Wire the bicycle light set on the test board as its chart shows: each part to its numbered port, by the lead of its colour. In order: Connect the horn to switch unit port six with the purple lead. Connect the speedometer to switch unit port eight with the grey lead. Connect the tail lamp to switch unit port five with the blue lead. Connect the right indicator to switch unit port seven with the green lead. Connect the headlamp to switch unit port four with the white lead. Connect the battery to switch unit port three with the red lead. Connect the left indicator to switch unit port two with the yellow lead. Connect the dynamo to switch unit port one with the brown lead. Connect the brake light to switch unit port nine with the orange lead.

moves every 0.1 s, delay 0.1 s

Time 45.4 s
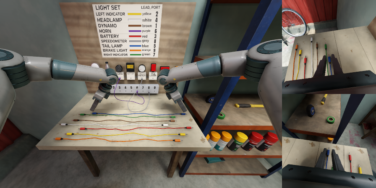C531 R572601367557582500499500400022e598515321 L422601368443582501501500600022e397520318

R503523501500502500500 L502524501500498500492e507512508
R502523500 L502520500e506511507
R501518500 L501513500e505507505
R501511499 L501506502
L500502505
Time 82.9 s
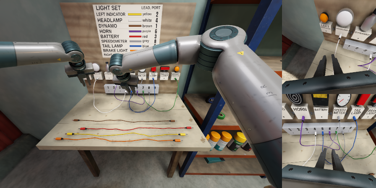C531 R489580385514582556597501474022e558507324 L409570393472582550587499549022e372513295

R571507477499527499500 L499516459499474500500
R571507475499527499500e530494494 L500516457499473500500
R570507473499527499500e529494494 L502516455500473501500
R568507472499527500500e530495493 L504516454500473501500
R566508470499527500500 L506516452500474501500e513494509
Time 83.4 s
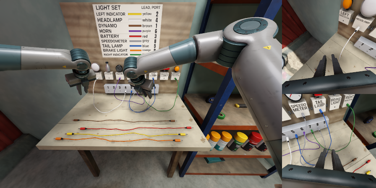C531 R516582376533582547581501442022e571504321 L409577377456582537564499577022e374511296

R564508468500528500500 L508517450499474500500e513495509
R562507466500528499500 L510517449499474500500e514496510
R560507464500527499500 L512519448499473500500e515499512
R558508463499527499500 L514524447499473500500e516502515
R556508461499527500500 L517530447499473500500e516505517
